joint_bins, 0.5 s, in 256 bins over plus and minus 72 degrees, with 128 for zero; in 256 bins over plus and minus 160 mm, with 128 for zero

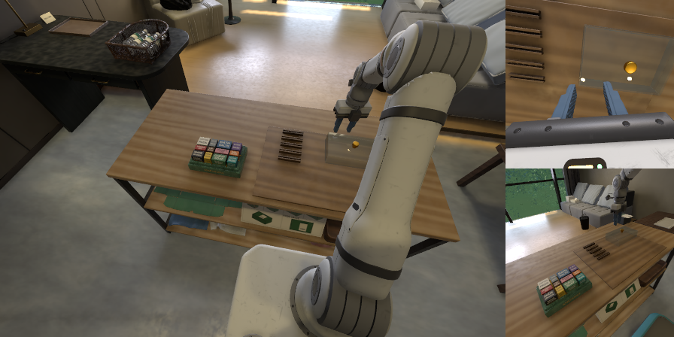R joints 7 41 88 0 51 -18, 656 -67 173, 0 1 -100, 20 -98 -1, 41. Torso joints 549. Base. Camera -5 163 770, 56 11 -82, 19 -98 0

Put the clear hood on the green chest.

140 142 116 127 125 136 94 128 128 128 128
